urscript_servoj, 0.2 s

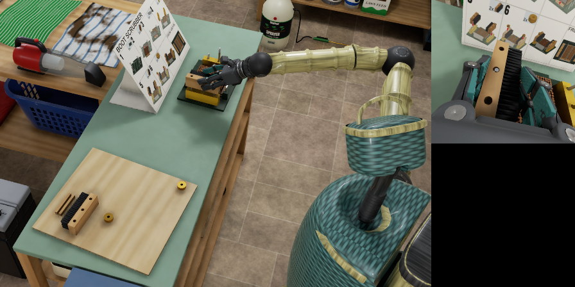R joints 114 66 68 114 65 37 42, 831 -292 109, 77 31 -56, 37 -93 0, 52. Torso joints 491. Camera -99 867 1417, 40 -53 -75, -76 -65 5
servoj([1.9934, 1.1558, 1.1832, 1.9976, 1.1357, 0.6525, 0.7338])
rq_move(138)
set_torso([0.491])

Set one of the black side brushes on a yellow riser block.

servoj([1.9532, 1.1629, 1.2034, 2.0026, 1.1024, 0.6469, 0.7472])
rq_move(151)
